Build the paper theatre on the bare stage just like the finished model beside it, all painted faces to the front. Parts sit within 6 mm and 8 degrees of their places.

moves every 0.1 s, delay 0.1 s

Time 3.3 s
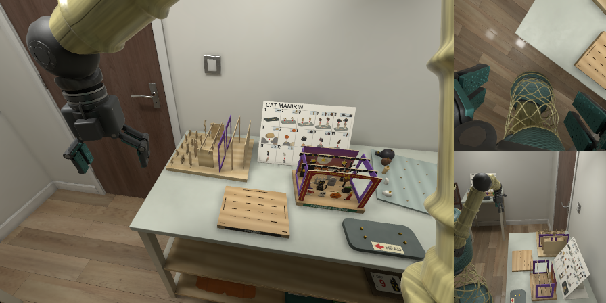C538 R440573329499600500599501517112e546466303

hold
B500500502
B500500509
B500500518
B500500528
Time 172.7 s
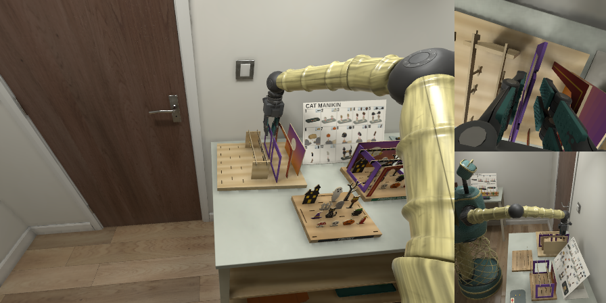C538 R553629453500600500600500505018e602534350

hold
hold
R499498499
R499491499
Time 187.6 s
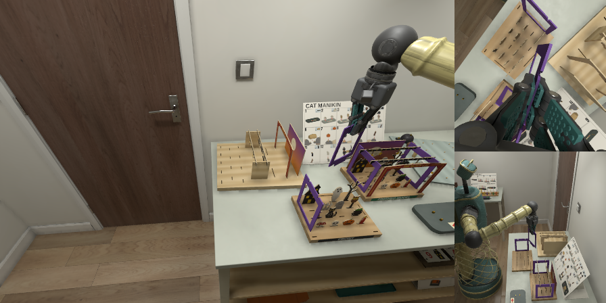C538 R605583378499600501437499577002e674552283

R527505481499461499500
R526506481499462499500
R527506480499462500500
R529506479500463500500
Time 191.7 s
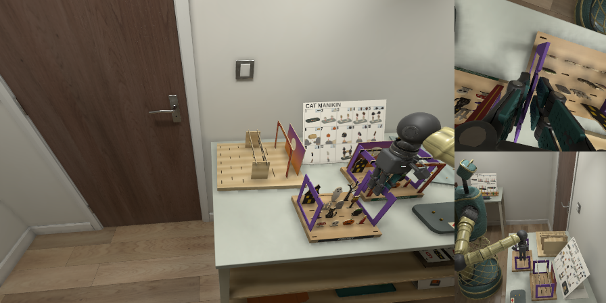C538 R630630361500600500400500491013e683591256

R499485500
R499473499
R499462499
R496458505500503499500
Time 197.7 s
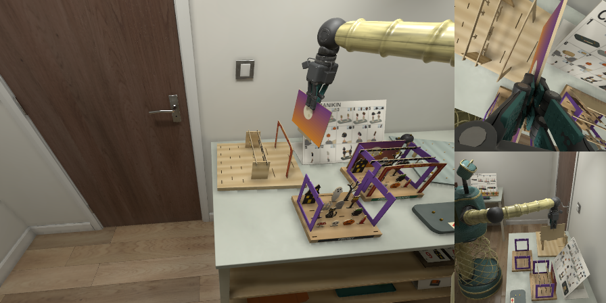C538 R585580421500600501593500537003e642522316

R514493462499464499500
R513498462499464500500
R513499461499463500500
R513500461499463500500e528522474
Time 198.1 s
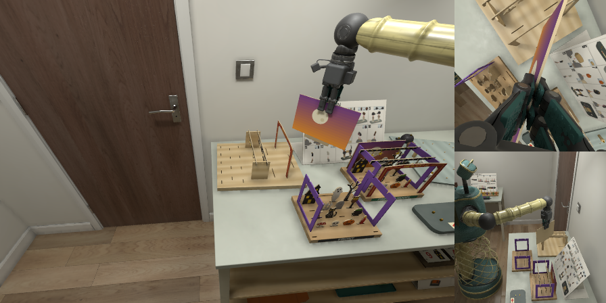C538 R591578405500600501561499579003e655528303

R513501462499463500500
R513503463499464500500
R514506462499465500500
R513515463499471500500
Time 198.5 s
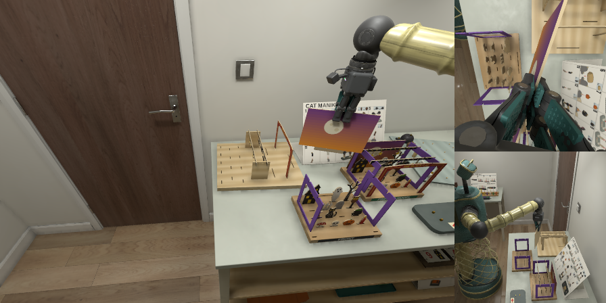C538 R597580388500600501512499599003e666539292

R511527468499478500500
R506539480499488500500
R502547492499496500500e508524495
R499551499e505520499
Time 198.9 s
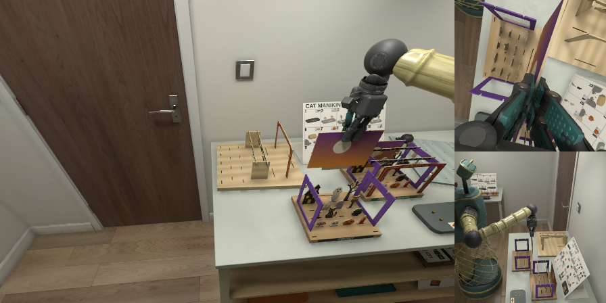C538 R600595379500600500491500600003e672551285

R499552500e504517499
R500549499e503516500
R500547499e503512499
R499536500e502507499
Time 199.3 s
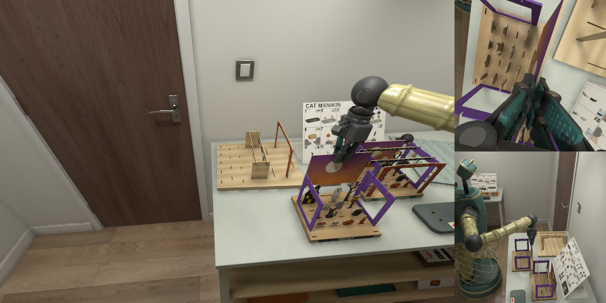C538 R600617379500600500491500600003e674557285

R499524500e501506500
R499512499
R499505499
hold
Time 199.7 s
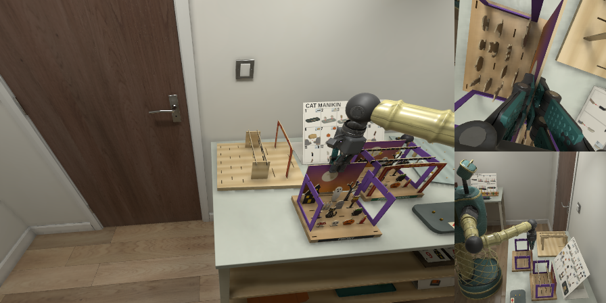C538 R600624379500600500491500600003e674558286

hold
R500499500
hold
hold
R498501499
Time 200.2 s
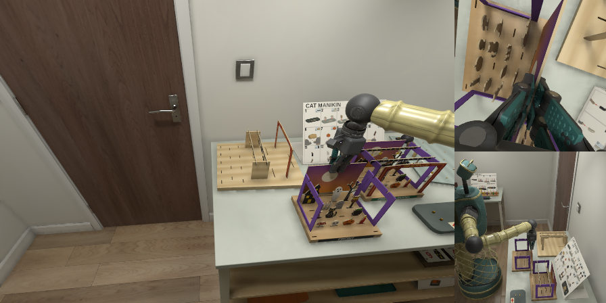C538 R600624379500600500491500600003e674558286

R498503498
R498504498
R499505499
R499505499
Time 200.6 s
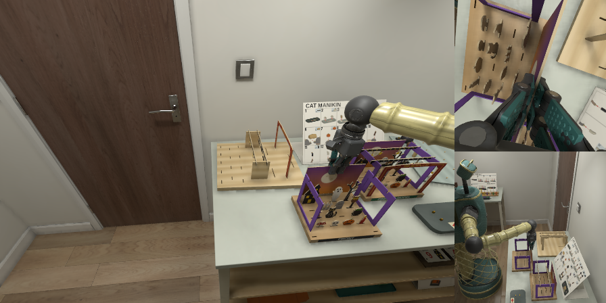C538 R600625379500600500491500600003e674558286

R499506499
R500508500
R500500500
R501499500
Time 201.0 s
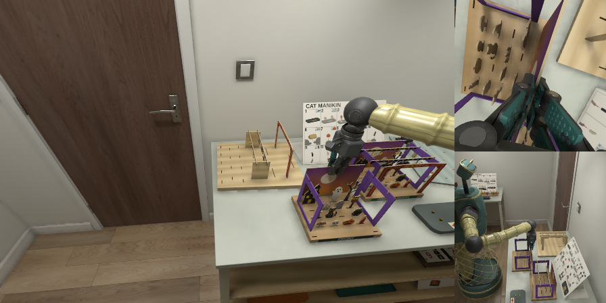C538 R600626379500600500491500600003e674558286

hold
hold
hold
hold
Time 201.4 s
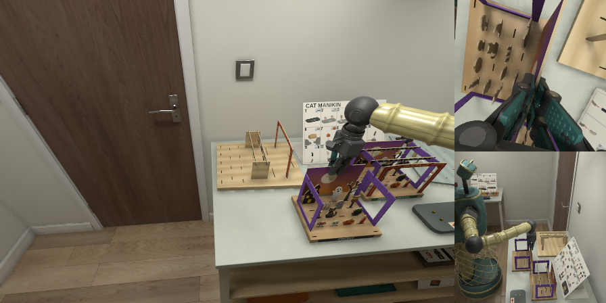C538 R600626379500600500491500600003e674558286

hold
R499498499
R499499499
R499501500
R499503500
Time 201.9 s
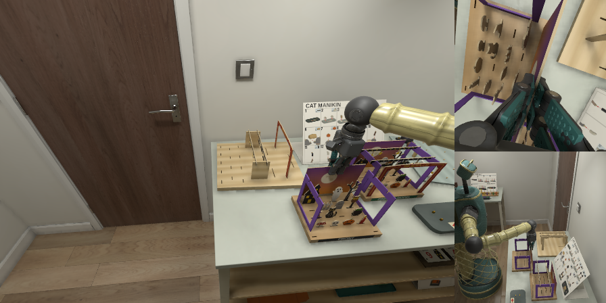C538 R599626379500600500491500600003e674558286

R499505500
R499507499
R500499500
R501499500
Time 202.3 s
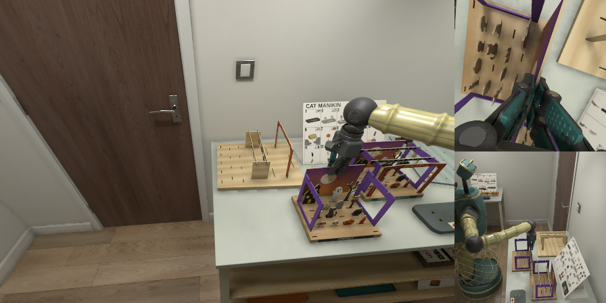C538 R599626379500600500491500600003e674558286

hold
hold
hold
hold
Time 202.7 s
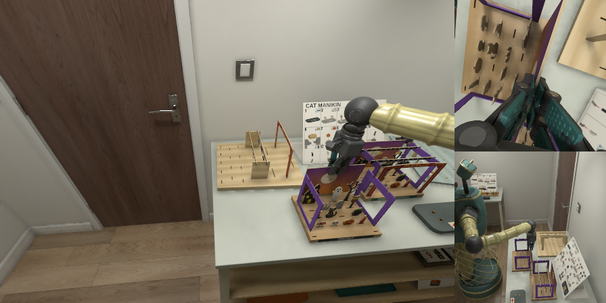C538 R600626379500600500491500600003e674558286

hold
R500498500
R501498500
R501500500
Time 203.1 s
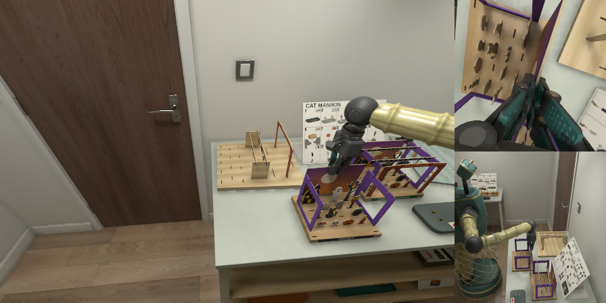C538 R600625379500600500491500600003e674558285

R500503500
R499504500
R499506499
R500507499
